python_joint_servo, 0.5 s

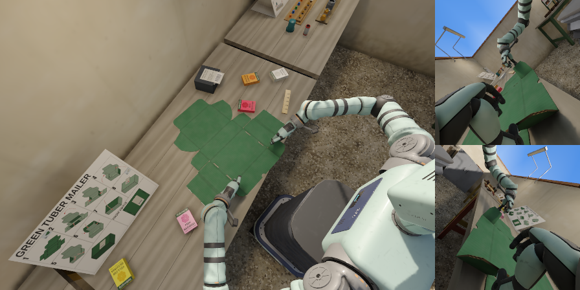R joints 32 61 -37 115 108 -47 -28, 421 -129 69, 11 35 -93, 26 89 37, 25, tips 12 14 89, 13 68 91, 5 37 62. L joints 31 63 -36 113 116 -48 -36, 425 151 68, 11 -35 -93, -24 90 -37, 26, tips 12 -14 89, 13 -69 91, 5 -37 62. Torso joints 242. Base. Camera 325 312 937, 30 -26 -92, -73 -68 -4
right.servo_j([0.553, 1.061, -0.646, 2.014, 1.877, -0.816, -0.488])
right.gripper.move(0.025)
right.move_thumb(0.012, 0.014, 0.089)
right.move_index(0.013, 0.068, 0.091)
right.move_middle(0.005, 0.037, 0.062)
left.servo_j([0.542, 1.106, -0.632, 1.973, 2.019, -0.832, -0.626])
left.gripper.move(0.026)
left.move_thumb(0.012, -0.014, 0.089)
left.move_index(0.013, -0.069, 0.091)
left.move_middle(0.005, -0.037, 0.062)
torso.move(0.242)
base.move(0.000, 0.000, 0.000)

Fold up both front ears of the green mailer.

right.servo_j([0.538, 0.870, -0.707, 2.081, 1.342, -0.662, -0.103])
right.gripper.move(0.029)
right.move_thumb(0.015, 0.010, 0.090)
right.move_middle(0.005, 0.036, 0.063)
left.servo_j([0.554, 0.958, -0.725, 2.060, 1.518, -0.601, -0.270])
left.gripper.move(0.030)
left.move_thumb(0.014, -0.009, 0.090)
left.move_index(0.012, -0.068, 0.091)
torso.move(0.241)
